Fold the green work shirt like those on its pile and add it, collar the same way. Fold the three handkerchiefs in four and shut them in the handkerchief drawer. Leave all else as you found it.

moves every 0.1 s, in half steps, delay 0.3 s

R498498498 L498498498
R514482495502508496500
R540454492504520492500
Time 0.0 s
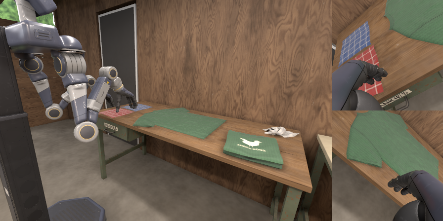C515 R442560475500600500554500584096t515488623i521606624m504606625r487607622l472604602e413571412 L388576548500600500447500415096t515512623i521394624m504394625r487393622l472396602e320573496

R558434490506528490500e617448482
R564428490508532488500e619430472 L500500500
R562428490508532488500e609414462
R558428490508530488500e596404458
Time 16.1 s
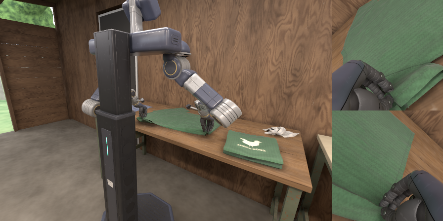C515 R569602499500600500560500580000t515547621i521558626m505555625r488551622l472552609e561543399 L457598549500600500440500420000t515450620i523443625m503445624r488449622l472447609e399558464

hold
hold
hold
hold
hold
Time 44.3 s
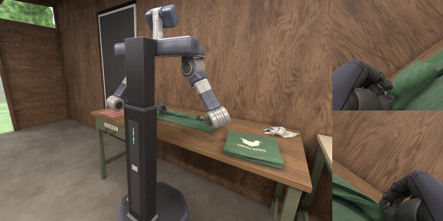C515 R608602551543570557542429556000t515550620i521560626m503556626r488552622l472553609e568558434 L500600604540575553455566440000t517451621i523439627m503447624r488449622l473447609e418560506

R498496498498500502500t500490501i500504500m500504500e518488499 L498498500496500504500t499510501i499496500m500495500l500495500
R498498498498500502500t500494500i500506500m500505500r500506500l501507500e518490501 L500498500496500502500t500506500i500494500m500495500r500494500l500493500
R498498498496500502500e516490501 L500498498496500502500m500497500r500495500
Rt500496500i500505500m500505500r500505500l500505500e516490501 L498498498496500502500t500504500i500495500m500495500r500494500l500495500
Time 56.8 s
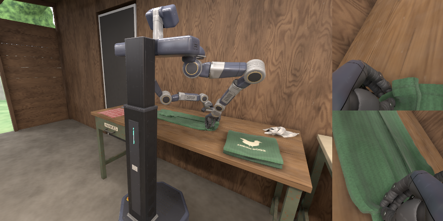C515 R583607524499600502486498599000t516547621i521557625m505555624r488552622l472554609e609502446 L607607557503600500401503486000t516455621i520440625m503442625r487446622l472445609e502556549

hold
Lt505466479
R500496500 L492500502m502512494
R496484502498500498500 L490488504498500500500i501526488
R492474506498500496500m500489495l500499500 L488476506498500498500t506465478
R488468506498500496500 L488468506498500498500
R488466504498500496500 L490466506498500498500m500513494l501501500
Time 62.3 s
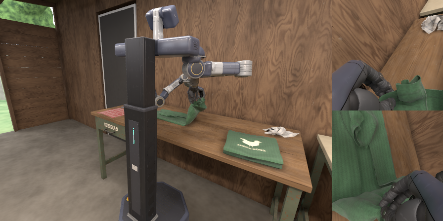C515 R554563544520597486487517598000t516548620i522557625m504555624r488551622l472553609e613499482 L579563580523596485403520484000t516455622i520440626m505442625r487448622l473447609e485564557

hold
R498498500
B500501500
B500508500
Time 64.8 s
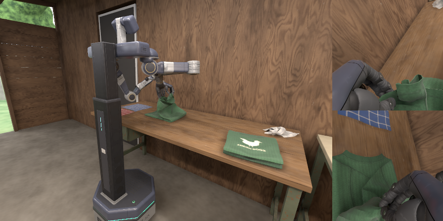C515 R491563590520597486487517598000t516548620i522557625m504555624r488551622l472553609e549499528 L515563625522596485403520484000t516455622i520440626m505442625r487447622l473447609e422564603

L496498500
hold
hold
hold
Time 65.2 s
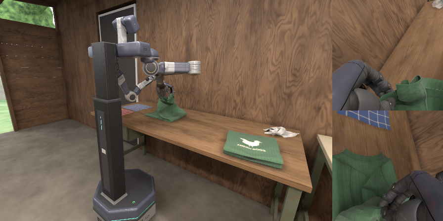C515 R490563590520597486487517598000t516548620i522557625m504555624r488551622l472553609e549499528 L515563626523596484403520484000t516455622i520440626m505442625r487447622l473447609e422564603

hold
hold
hold
hold
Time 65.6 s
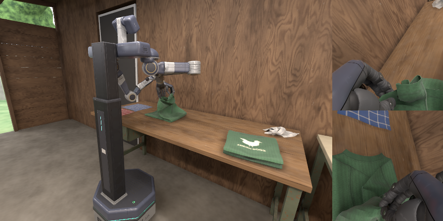C515 R491563590520597486487517598000t516548620i522557625m504555624r488551622l472553609e549499528 L515563625522596485403520484000t516455622i520440626m505442625r487447622l473447609e422564603

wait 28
R486508505498500496500 L488508510498500496500
R471516513494500492500 L477516521496500492500
R465520517494500490500 L473520527494500492500
R467520519494500492500 L475520525494500492500
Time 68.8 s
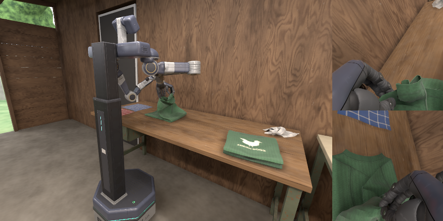C515 R491563590521597486488517598000t516548620i522557625m504555624r488551622l472553609e548500531 L515563625523596484403520484000t516455622i520440626m505442625r487447622l473447609e421565603

R469522515494500492500 L475522521494500492500
R469522513494500492500 L477522521492500492500
R469522513494500492500 L477524521492500492500
R471524515494500490500e466506561 L477524523494500490500
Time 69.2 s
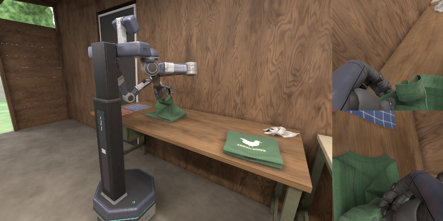C515 R484568594527595481489522597000t516548620i522557625m504555624r488551622l472553609e544502547 L510568631529594480405526483000t516455622i520440626m505442625r487447622l473447609e415568601

R471526515494500490500i497475488e462506559 L477524521494500490500
R471526513492500490500 L477526521492500492500
R472528511492500492500t505531480i497475488 L479528521492500490500
R474528511494500490500 L481528519494500490500
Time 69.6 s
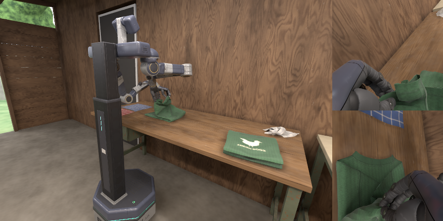C515 R478573597533592477490527596000t516548620i522557625m504555624r488551622l472553609e536504560 L506573636535590476407531482000t516455622i520440626m505442625r487447622l473447609e411570600

R476528511494500490500 L481528517492500490500
R478528509492500490500 L481528517492500490500
R478528509492500490500 L483530517492500490500
R480528509492500490500 L485528515492500490500
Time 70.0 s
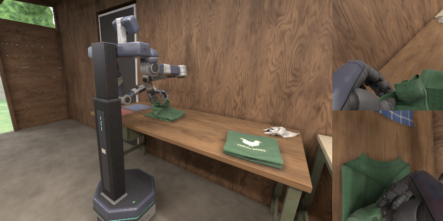C515 R473580600540587472493534594000t516549620i522558626m504555624r488551622l472553609e527508571 L502580640542586471409537480000t516455622i520440626m505442625r487447622l473447609e408571598

R482528507494500490500 L485528515494500490500
R482528505494500492500e461510525 L485528513494500492500
R482528507494500492500 L488526512494500492500
R484528505494500492500 L488526512494500492500
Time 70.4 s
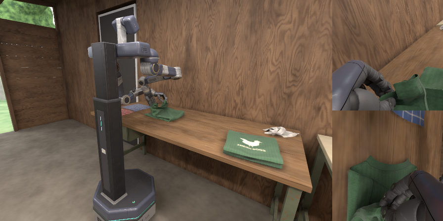C515 R469586602547582467496540592000t516549620i522558626m503555624r488551622l472553609e518512578 L499586644548580465412543477000t516455622i520440626m505442625r487447622l473447609e406572598

R486528503494500492500 L490528510492500492500
R488526506494500492500 L492526508492500492500
R488526506494500492500 L492526508494500492500
R490524504494500492500 L490524508496500492500
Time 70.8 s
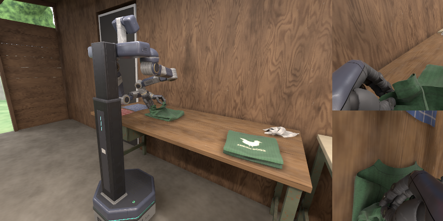C515 R465592604552577463499544590000t516549620i522558626m503555624r488551622l472553609e510515582 L496592647553575461415547475000t516455622i520440626m505442625r487447622l473447609e406571598

R494514502496500494500 L494514504498498494500
R498504500
L500498498500500500500
L500498498
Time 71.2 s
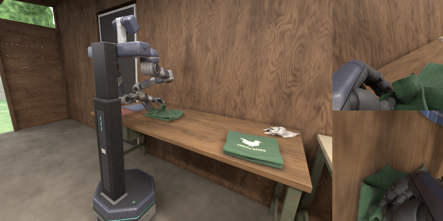C515 R463598605556572459502549587000t516549620i522558626m503555624r488551622l472553609e504518584 L494598649558570458419551473000t516455622i520440626m505442625r487447622l473447609e406571599

hold
hold
hold
R500498496 L502498496
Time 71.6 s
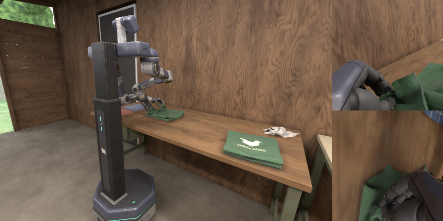C515 R463598605557571459502549587000t516549620i522558626m503555624r488551622l472553609e504518584 L495598649558570458419552473000t516455622i520440626m505442625r487447622l473447609e406571600

R502498496
L502500496
hold
hold
hold
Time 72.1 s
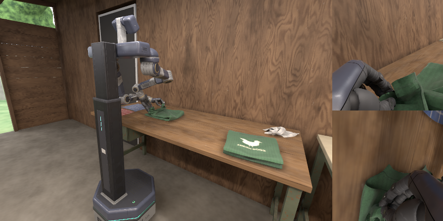C515 R463598605557571459502549587000t516549620i522558626m503555624r488551622l472553609e504518584 L495598649558570458419552473000t516455622i520440626m505442625r487447622l473447609e406571599

R498498498502500502500t504528483i497476489m501490495 L498498498502500502500t504468481i499525489m500512495
R498498498504500504500t501512494i498486494m501495498r500504500l500504500 L496496500504500504500t502484492i500515494m500506497r500497500l499496500
R498498500504500506500t499492502i498498498m501502500r500508500l499508500 L496496500504500506500t499503501i500504499m500500499r500493499l499492500
R496498500504500506500t499485504i499501500m500504501r500509500l500506500 L496498500504500506500t498511503i499499500m500497500r500492499l501494500
R496498500504500504500t499480504i499504499m500508500r500509500l500507500 L496498500504500506500t498515503i499496500m499495500r500492500l500493500
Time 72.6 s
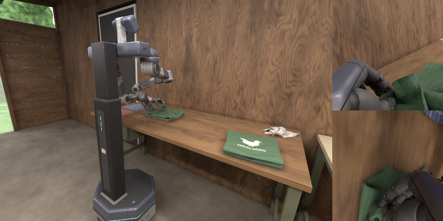C515 R463598605556573460501548588000t516549621i522558626m504556625r488551622l472554609e505518584 L495598649557571459418551473000t517456622i522440626m504442625r487447622l473446609e406571599

R496498500504500504500t500486502i500504500m500505500r500504500 L496496498504500504500i500496499m499496500r500496500
R498498500504500506500t500492500i500506500m500506500r500506500l500507500 L498496498504500504500t500508500i500495499m500495500r500495500l500493500
R498498500504500506500m500503500r500504500e510496496 L498498500504500506500t500502500i500498500m500498500r500498500l500496500
R498498500504500504500t500496500i500505500m500505500r500506500l500506500e508494498 L498496500504500506500t500504499i500495500m500495500r500495500l500494500
